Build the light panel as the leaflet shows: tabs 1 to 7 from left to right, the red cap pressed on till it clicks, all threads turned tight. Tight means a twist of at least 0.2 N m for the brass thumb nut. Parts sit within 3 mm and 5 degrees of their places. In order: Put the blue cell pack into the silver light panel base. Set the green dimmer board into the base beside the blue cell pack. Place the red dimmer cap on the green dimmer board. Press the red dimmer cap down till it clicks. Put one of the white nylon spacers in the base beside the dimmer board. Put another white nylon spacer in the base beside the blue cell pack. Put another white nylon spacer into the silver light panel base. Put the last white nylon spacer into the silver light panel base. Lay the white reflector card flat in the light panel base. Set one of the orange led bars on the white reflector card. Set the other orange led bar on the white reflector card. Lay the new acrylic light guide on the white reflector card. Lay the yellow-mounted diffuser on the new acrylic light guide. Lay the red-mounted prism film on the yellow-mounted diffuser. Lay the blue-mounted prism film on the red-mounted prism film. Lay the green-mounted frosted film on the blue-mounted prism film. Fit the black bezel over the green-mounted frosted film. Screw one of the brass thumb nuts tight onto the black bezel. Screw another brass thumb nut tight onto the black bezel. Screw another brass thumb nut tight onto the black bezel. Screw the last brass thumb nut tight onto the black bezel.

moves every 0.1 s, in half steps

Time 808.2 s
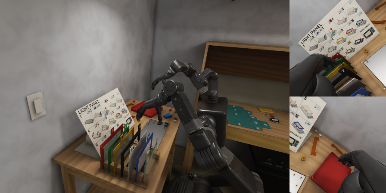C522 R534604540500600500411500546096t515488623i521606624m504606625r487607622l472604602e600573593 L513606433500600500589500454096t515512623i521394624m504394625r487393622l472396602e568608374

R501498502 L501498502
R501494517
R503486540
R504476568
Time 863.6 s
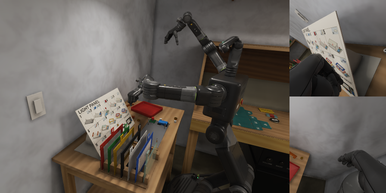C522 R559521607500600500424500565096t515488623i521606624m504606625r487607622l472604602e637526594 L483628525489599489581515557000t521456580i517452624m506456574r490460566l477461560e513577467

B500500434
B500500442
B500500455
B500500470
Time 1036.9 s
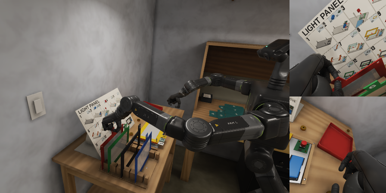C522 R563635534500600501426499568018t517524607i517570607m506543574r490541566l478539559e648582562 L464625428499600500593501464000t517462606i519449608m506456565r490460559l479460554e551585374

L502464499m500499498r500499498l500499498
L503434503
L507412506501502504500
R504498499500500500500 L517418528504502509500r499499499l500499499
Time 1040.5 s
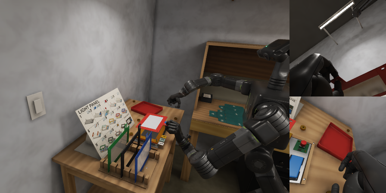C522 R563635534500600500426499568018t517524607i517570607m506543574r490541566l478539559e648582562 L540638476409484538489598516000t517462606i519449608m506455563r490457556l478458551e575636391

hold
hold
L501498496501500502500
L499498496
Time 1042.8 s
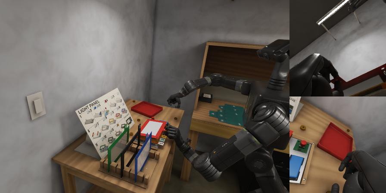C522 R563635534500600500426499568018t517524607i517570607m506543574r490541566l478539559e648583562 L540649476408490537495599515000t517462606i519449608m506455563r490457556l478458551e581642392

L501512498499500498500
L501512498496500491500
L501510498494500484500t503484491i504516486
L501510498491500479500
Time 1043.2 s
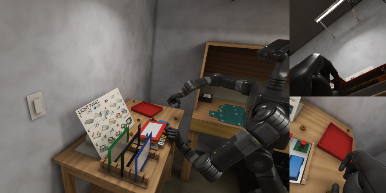C522 R563635534500600500426499568018t517524607i517570607m506543574r490541566l478539559e648583562 L540652476407495537500599513000t517462606i519449608m506455563r490457556l478458551e582642392

L501508498490500476500
L499506496490500475500
L501506498491500479500
L501508498494500484500
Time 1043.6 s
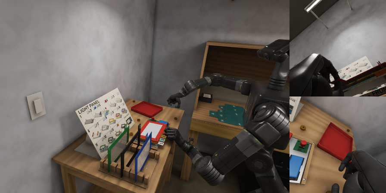C522 R563635534500600500426499568018t517524607i517570607m506543574r490541566l478539559e648583562 L540654475408510537514599507000t517462606i519449608m506455563r490457556l478458551e582642387

L502506501
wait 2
Lt503487493i503513490
Lt501495498i501505497
Lt500501500i500499500
Lt500501500
Lt500502500i500498500
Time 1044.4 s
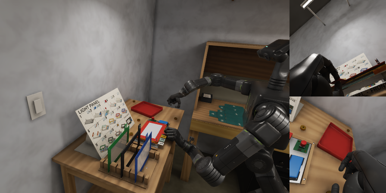C522 R563635534500600500426499568018t517524607i517570607m506543574r490541566l478539559e648583562 L540655476409516537519598505000t517463607i519448608m506455563r490457556l478458551e582642387

Lt500503500i500498500
Lt500507500i499493500m500500502r500501501l500501501
Lt501510501i499491500m500501506r500502504l501502503
Lt501511501i499493500m500502507r500501503l500502505
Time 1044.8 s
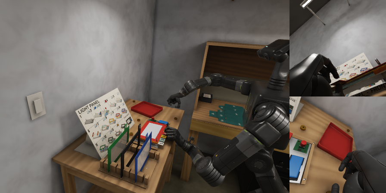C522 R563635534500600500426499568018t517524607i517570607m506543574r490541566l478539559e648583562 L540655476409516537519598505006t517469607i518440608m506456567r490459559l479460553e582642386

Lt501508500m500501507r500501507l500501503
L505500497500500500500t501505499m500500505r500501505l500500502
L514500494495500496500m500499504r500501505l501500502
L528500489490500493500
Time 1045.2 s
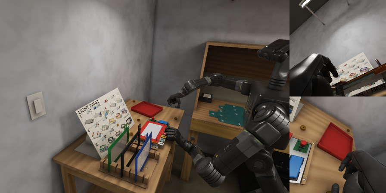C522 R563635534500600500426499568018t517524607i517570607m506543574r490541566l478539559e648583562 L541655475409517537520598504010t518472606i518438608m506457573r490460564l478461556e582642386

L535500485486502490500l500500502e499496475
L536494483486502490500t499503500l500500502
L523470486492502492500
L502442484494500490500t499501501i500499500l500500502
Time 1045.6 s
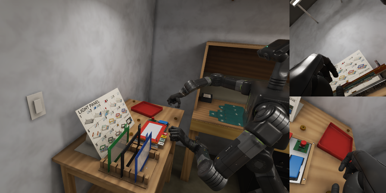C522 R563635534500600500426499568018t517524607i517570607m506543574r490541566l478539559e648582562 L547653473411527536528596495013t518475606i518438608m506456574r490460566l479461559e581641380

L476420466491500479500t500497501
L458416443485500465500t500496501e458440420
L445420422480502453500t500496500e453420402
L439426413477502448500t500498499i500502499l501500499e455404400
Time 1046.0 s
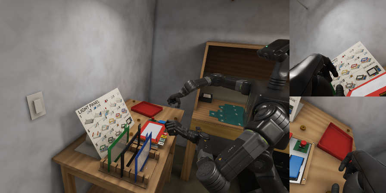C522 R563635534500600500426500568018t517524607i517570607m506543574r490541566l478539559e648582562 L538639461421552532550585485009t518471607i518437608m506456574r490460566l478461560e574631367

L437434412478502446500t500498500i499500500l501500500e463396402
L439436414478502446500e471386411
L440440417476502444500t500499500i500499500e480382416
L440442417476502444500e491384427
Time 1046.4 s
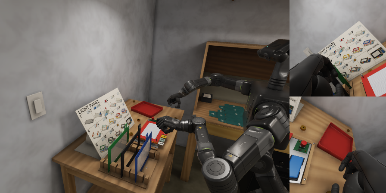C522 R563635534500600501426499568018t517524607i517570607m506543574r490541566l478539559e648582562 L526628444446581522576559473008t518469607i518437608m506456574r490460566l479461560e568609349

L438442416476502444500e499390437
L438442416478500444500
L438442416478500444500
L440444419478502444500
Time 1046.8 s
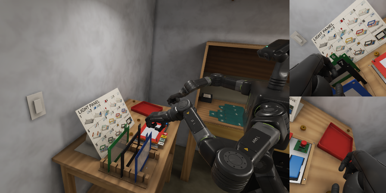C522 R563635534500600501426499568018t517524607i517570607m506543574r490541566l478539559e648583562 L515618427479597508591523466007t518469606i518437608m506456574r490460566l479461560e568591340

L450468432480504451500
L466498451487504465500
L485518473491502479500
hold
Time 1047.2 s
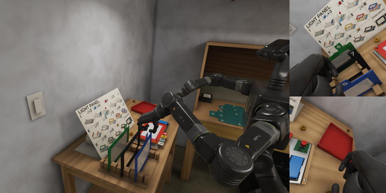C522 R563635534500600501426499568018t517524607i517570607m506543574r490541566l478539559e648582562 L509617418501600500593500464007t518469606i518437608m506456574r490460566l479461560e567587340

L502502499
hold
hold
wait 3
L503498503
